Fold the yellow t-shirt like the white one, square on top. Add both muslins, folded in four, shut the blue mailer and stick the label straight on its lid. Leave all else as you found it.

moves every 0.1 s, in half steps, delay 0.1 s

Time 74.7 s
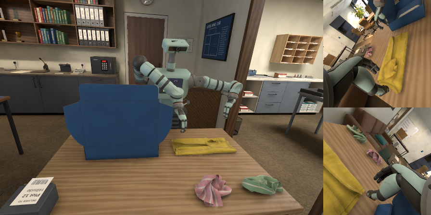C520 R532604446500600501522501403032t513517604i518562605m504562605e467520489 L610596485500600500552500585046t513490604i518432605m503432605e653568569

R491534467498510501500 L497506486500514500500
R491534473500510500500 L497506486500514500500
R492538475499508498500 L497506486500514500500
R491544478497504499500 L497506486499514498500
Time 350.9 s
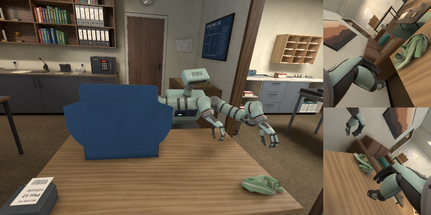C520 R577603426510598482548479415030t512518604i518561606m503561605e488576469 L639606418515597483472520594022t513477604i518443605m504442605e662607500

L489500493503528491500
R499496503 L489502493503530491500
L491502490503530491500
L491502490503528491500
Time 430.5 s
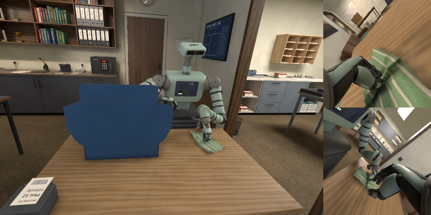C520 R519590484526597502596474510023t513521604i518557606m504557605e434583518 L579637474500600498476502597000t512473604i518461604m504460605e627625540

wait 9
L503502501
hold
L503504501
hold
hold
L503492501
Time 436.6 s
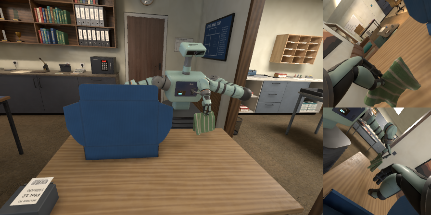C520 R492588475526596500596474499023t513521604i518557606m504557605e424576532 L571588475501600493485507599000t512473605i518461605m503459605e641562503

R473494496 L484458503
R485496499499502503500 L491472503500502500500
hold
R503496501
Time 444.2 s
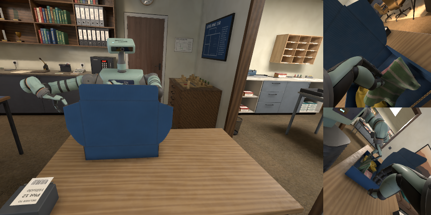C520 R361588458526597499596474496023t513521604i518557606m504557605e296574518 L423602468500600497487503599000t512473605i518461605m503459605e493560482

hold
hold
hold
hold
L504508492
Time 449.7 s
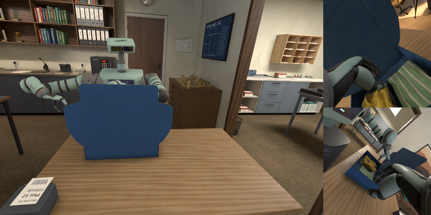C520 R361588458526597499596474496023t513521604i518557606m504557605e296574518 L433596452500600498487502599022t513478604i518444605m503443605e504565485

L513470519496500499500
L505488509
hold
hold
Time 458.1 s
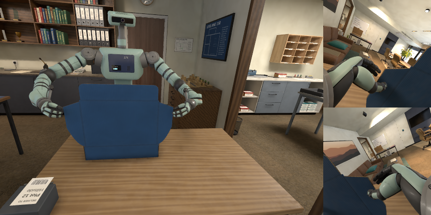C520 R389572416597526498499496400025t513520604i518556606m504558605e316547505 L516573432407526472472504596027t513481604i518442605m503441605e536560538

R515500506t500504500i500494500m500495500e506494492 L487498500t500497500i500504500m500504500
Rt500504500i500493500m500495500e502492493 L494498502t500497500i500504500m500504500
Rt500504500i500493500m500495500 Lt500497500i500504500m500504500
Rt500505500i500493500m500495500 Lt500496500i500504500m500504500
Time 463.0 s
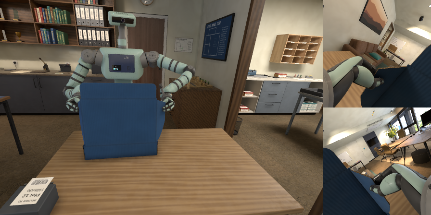C520 R397574434573525437434501425000t514532604i516542605m504544605e331581532 L505573447445525420417498556000t511469604i517459605m503457606e552534545

hold
R507504508501508497500 L474502498500492500500
R514506516501516496500 L456504502500482500500
R517506520501520496500e568538532 L458504508501478502500
R518506517501520496500e582538536 L466504507499478504500
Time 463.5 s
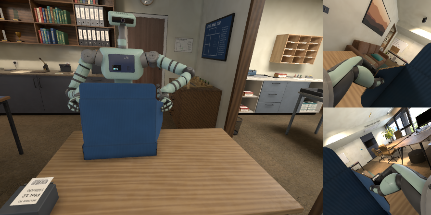C520 R398574436569524432429503429000t514531604i516542605m504544605e336585534 L501574448451524416413498550000t512469604i517459605m503458605e550537542

R520506515501520496500t500513495 L473504507499480504500
R521506514498522494500 L475504506499480504500
R523506513498522494500e559512518 L474504504497480505500
R523506511500520494500e552508510 L474502504497480505500
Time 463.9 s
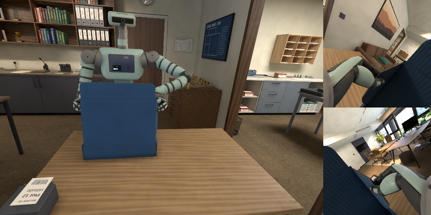C520 R400575439558522421419505442000t514531604i516542606m504544605e352591542 L497575450465522409406495535000t513470604i517459605m503458605e546545538

R520506510500518494500 L473502502497482505500
R520506510500516494500 L475502500499484503500
R520506508500514494500 L475502500499484504500
R520506508500514494500 L475502502497484505500e468522475
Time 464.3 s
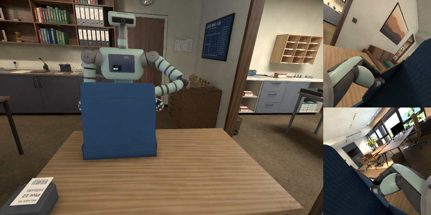C520 R404575442546519413411508455000t513531604i516543606m504544605e363593545 L494576451478519404402492520000t513470604i517459605m503458605e540552534

R520506508500514494500e539498504 L477502499497486505500
R521506506499514492500e534496499 L476502497498486507500
R521506506499514492500e535496499 L477500499498486507500
R518506504499512492500e534496499 L477500499497488505500
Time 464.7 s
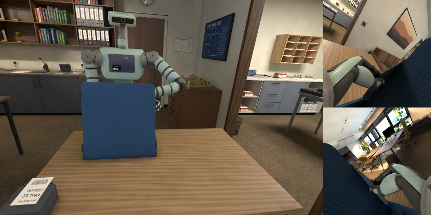C520 R406576443535516408406513467001t513530604i517543606m504545605e371592546 L491577452491516402401487507000t513470604i517458605m503457606e533556530

R516504503500506494500e521496499 L480500498499494504500t503487495i499512495m501509495
R511502501 L486498496
hold
hold
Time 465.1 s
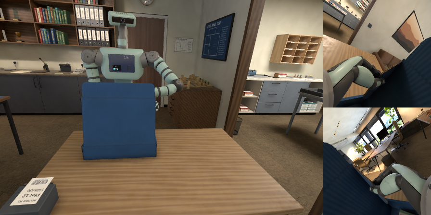C520 R408577444528515405405516474002t513530604i517544606m504545606e376592546 L490577453498515401401484500000t514470604i518458606m504456606e529559528

R502508512503488497500e475506506 L486502509503512503500
R497516524507480496500 L484506520506520504500
R495520529507478496500 L487510525506522506500
R493520530507480496500 L490512527506522506500
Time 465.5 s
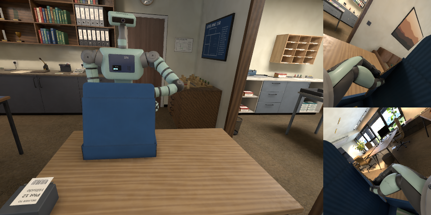C520 R407578446533517407406518470002t513530604i517544606m504546606e372593548 L489578455493516402402482504002t513470604i518457606m504455606e532558530

R494520527507480496500 L492516528508522504500t503488497m500512494
R496520527507480496500t501513496m500495498 L492516528508520504500
R497520524507482496500 L493516523506518504500
R499520522504484494500e459498516 L492516520504516505500t505487496
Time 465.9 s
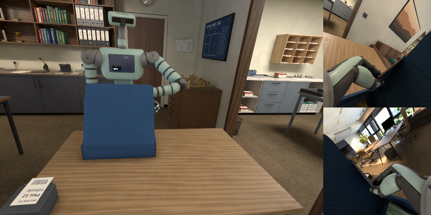C520 R405583452544520412411522460003t512529604i517544606m504546606e363594555 L489582461480520404404478515003t511471604i518457606m505455607e538557536

R499520522503486495500 L492516520503516503500
R498520520503486497500t503516495 L491516518503516503500t507486496
R500520519503486497500 L491518518503514503500
R500522519503486497500 L491518518504514505500
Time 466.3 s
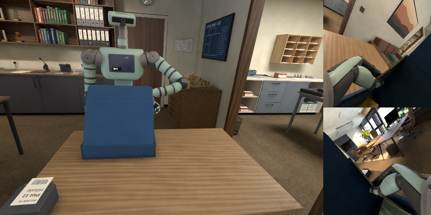C520 R403587457551521417415525454005t511528605i517544606m504546606e356593558 L489586465472520406406476523003t510471604i518457606m505454607e541556541

R499524517503486497500 L490518516504516505500t508487496
R499522515503488497500 L490518516505514503500
R501514510e489498512 L490510509505512503500t510486496m499513493
R504504505501494497500e497500505
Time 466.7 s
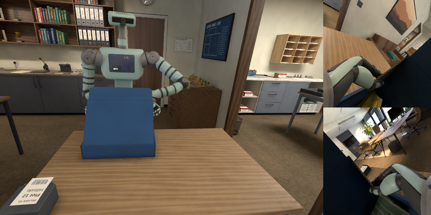C520 R403592460557522421419527448005t512528605i517544606m504546606e350592562 L489591469466521408408474528004t510471604i518457606m505453607e543556545

Re497500499
hold
hold
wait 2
R504512507499496498500t504519493i500486494m499495497e507500515 L489508506496506501500t508484494i498514494m498515491
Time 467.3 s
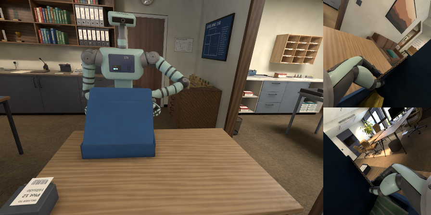C520 R402592461558522422419527448005t512528605i517544606m504546606e350592563 L489592470465521409408473529004t512472604i518457606m507453607e543555546

R504524513497496499500t504520493i500485494e513498532 L487520513492506501500t509482494i498515494m498516491
R503528516497496499500t504521492e507498527 L486524515491506499500m499515492
R501528515i501484493 L486526515492506501500m502513494
R501528515497496499500t502520492i502484493m501498499 L488526515492506501500
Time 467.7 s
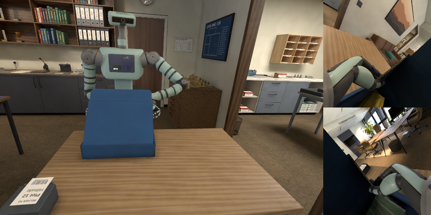C520 R402596463558521421419526447004t513528605i514543605m503544605e352592568 L488595472466516407408476530004t512472604i516457606m501453607e541559548

R502530512497496497500 L487526513492508501500
R502530512i500485494 L489526512492508501500t506482494m501515492
R504530511497498499500 L489528512490506501500e491512503
R503530509e515498520 L490528509490506501500e488514502
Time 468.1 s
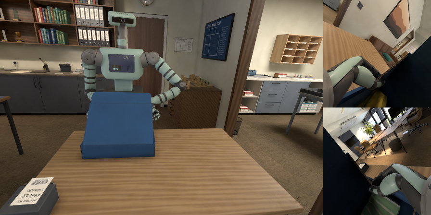C520 R402602466559519421420526446002t514529605i518544606m503544605e351591571 L488601475466510407407480532004t515472604i516457606m505453607e539564551

R503530509497496499500e528498529 L490526508490508501500t504482494m498515491
R503532508t501518493m500496498e537498530 L489528506491508499500
R503532508497498499500e545496529 L489530506491506499500
R502530506e552494529 L489530506491506499500m501514493
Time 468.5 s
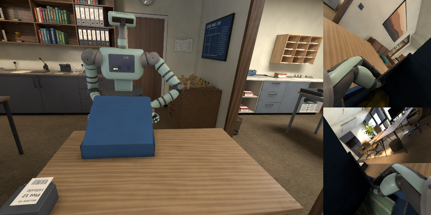C520 R402608468559517421420525446000t512530604i517543606m504542604e357591577 L487607477466501406407483534004t513472604i516457606m503453607e535569553

R504528505497498499500e557492525 L489528504492508501500
R503518503t504509497i500494497m500499500e539494515 L492518503m502512494
Rt503504499i500498499m500501501e514498504
Rt503503500 L494502500
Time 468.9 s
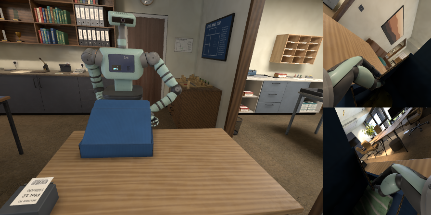C520 R402614469559515421420524445000t510534603i517538604m503541603e367589582 L487612478466495406407486535003t513472604i516458605m501454607e531573553

Rt503504499
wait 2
Rt503506499 Lt505482494
R499500498
R494498500
R485496501
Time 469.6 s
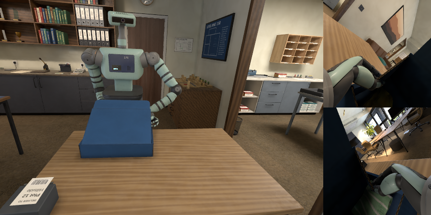C520 R402614469559515421420524445000t510533604i517538604m504542604e367589583 L486612478466495406407486535003t512472604i516458605m500454607e531573553

R479494501m500499500 Lt504482494i500512495m504513493
R479492501
R482492502t504507498 Lt503482494i499510496
R484492501t504508497 Li496505498m503514492
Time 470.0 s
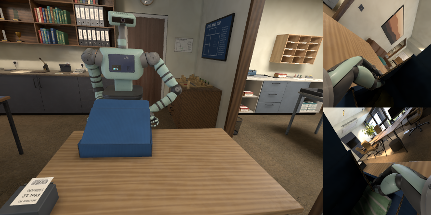C520 R398613469559515421420524445000t509533604i517538604m504542604e364589584 L486613478465495406407486535002t514472604i522461605m501454606e531573553

R489494499t504507498
Lt500482494i498509496m503515492
hold
hold
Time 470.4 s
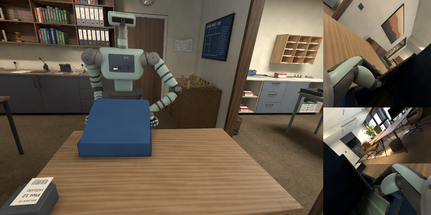C520 R396613470560515421420524445000t509534604i517538604m504542604e363589584 L486613478465496407408485536002t514472604i519459605m504455606e532572553

Rt505508498
Rt505509497i500497499m500498499 L497502499500504500500
Rt505511496i500496498m500497499
R497496503502498499500t505508497i500498499m500500499
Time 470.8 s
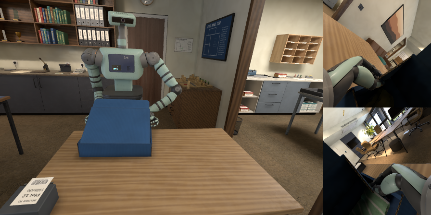C520 R396613470559515421420524445000t509534603i517538604m503542604e363589584 L486613478465495407408486536002t512472604i518460605m502455606e532573553

R495496510t504496500i501512503m500509501
R494496515499498498500t504483501i502522502m500516501
R492494515499496498500t504478502i501527502m500519502
R492494515500496500500t504476501i500519499m500517500
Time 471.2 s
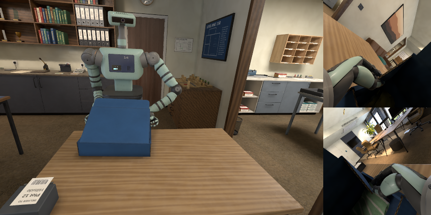C520 R395612472561515422421525443010t509529603i518551606m504551605e361588586 L486613478465496407408486536002t513472604i518460605m502456606e532573553

R493494517500496500500t505481500m500517499
R495494516500496500500t505485500m500514499
R495494516500496500500t505489499m500511499
R495494516500496500500t504493500m500503500
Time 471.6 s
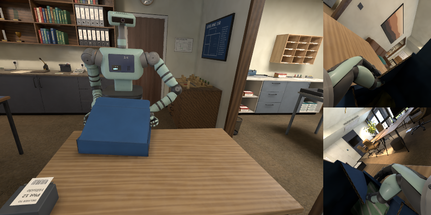C520 R394611476563516424423524441046t513509604i518566605m504570604e358587589 L486613478464495407408486536000t513472605i518461605m502457605e532572553

R493494517500496500500t503496500m500496501
R498494513t502499500m500494501e486494509
R507492508t501501501m500494501
R514492504t500502500m500497500 Lt500482494i499507497
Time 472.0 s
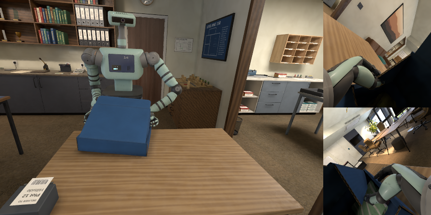C520 R393611479565516426424524439048t515507604i518566605m504568605e355585592 L486613478464495407408486537000t513472605i518461605m502458605e532572553

R518492503i500499500m500499500
R517490494t499507500i499495500m500497500
R511486482t499507500m500497499
R508484472 Lt499483494i498510496m503512492
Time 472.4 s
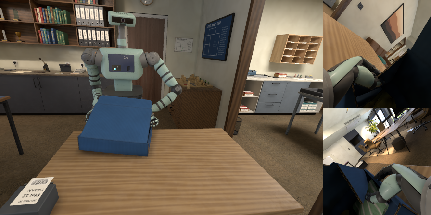C520 R396609479565516425424524439043t513511604i518563605m504570606e356585592 L486613478464495407408486536000t514471605i519459605m502457605e532572553

R506482468 L496498499
R504484473
hold
hold
